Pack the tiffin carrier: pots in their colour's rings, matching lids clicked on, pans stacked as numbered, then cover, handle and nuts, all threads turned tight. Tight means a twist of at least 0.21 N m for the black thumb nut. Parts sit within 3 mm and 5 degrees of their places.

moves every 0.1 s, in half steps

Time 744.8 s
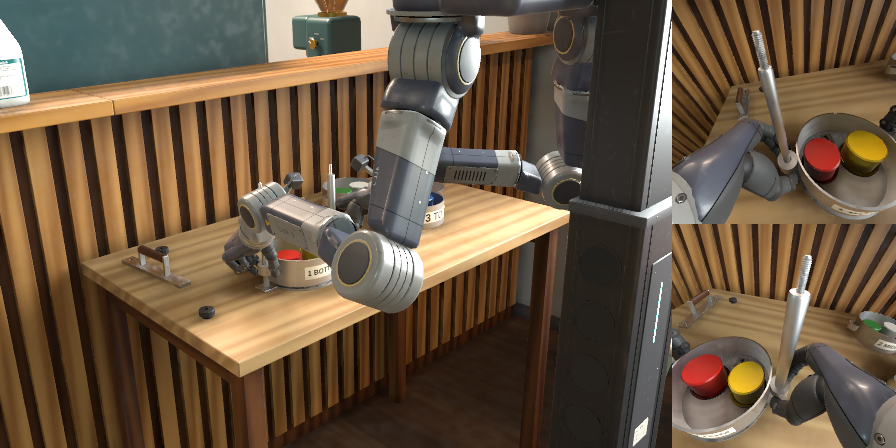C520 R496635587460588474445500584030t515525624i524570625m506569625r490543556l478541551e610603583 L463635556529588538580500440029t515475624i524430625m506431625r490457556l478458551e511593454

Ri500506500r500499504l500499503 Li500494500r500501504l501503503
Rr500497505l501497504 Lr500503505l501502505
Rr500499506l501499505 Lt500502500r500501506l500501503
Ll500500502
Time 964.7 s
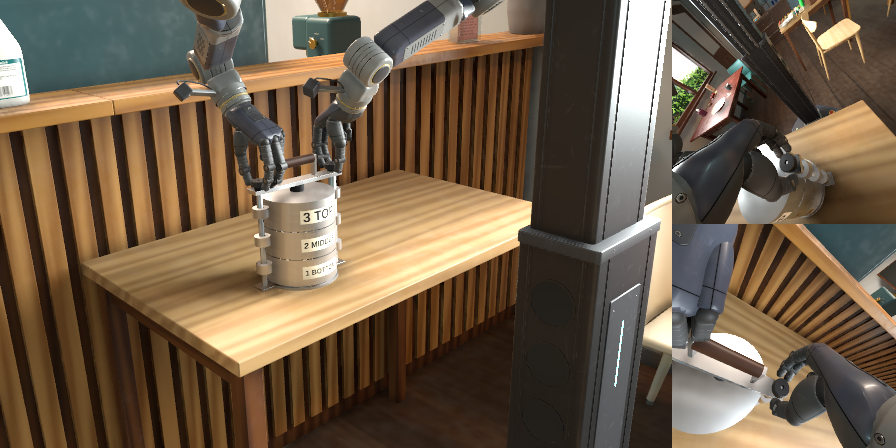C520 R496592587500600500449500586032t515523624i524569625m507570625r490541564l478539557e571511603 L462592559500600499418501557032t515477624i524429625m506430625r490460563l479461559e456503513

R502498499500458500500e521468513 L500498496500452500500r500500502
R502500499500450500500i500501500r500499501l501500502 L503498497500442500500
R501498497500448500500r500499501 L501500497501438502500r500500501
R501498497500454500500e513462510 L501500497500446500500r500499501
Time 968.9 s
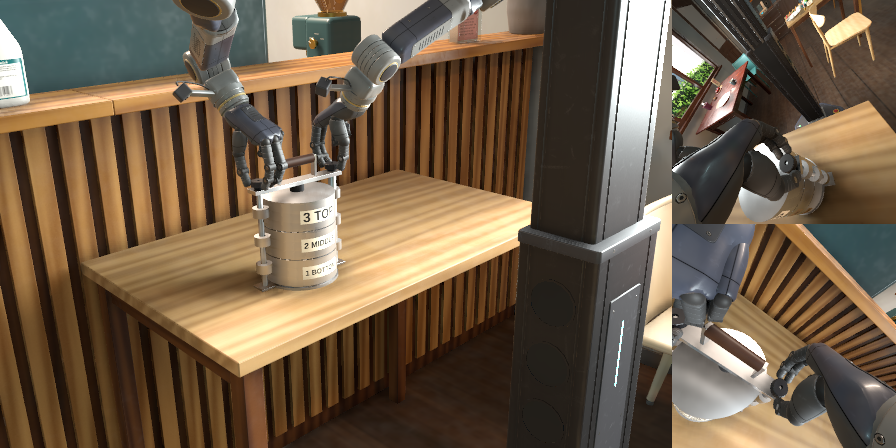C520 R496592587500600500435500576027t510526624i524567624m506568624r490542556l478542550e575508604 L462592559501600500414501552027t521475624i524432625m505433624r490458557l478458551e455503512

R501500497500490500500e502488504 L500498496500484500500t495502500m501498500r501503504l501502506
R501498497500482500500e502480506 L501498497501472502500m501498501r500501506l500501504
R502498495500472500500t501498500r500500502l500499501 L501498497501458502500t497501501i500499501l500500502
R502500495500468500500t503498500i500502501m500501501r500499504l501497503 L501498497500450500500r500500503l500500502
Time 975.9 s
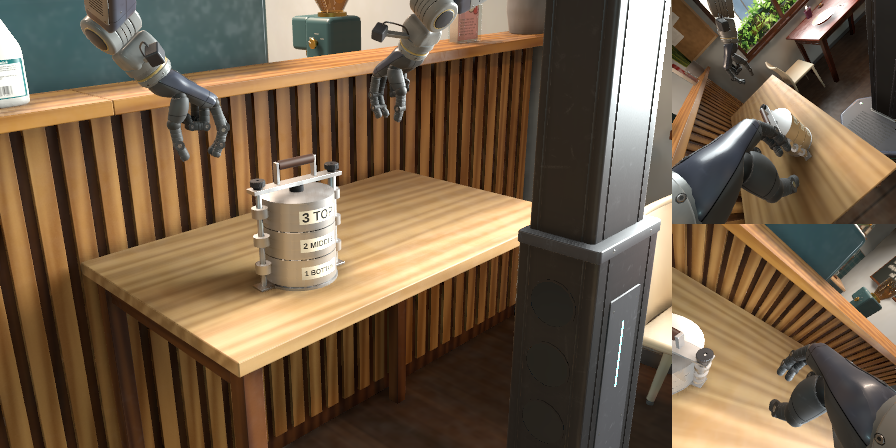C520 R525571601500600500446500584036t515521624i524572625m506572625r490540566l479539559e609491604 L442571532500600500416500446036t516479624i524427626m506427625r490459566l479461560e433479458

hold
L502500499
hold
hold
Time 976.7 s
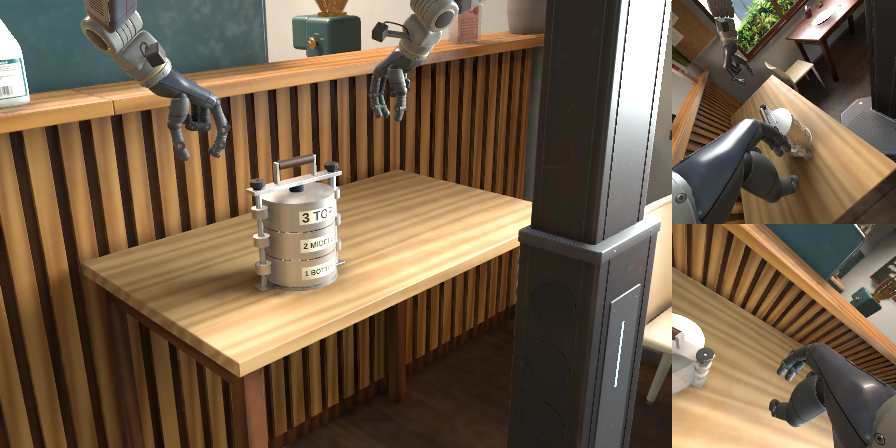C520 R526571601500600500446500584036t515521624i524572625m506572625r490540566l479539559e609491604 L442571532500600500416500446036t516479624i524427626m506427625r490459566l479461560e433479458

hold
hold
hold
hold
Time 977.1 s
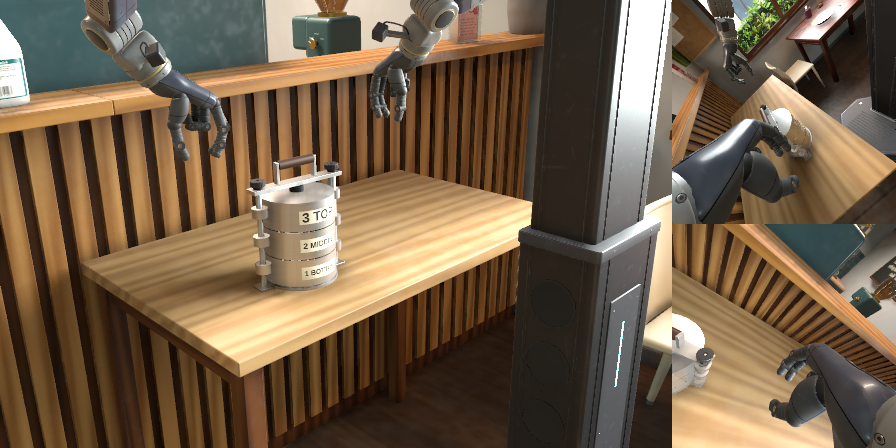C520 R526570601500600500446500584036t515521624i524572625m506572625r490540566l479539559e609491604 L442571532500600500416500446036t516479624i524427626m506427625r490459566l479461560e433479458

done
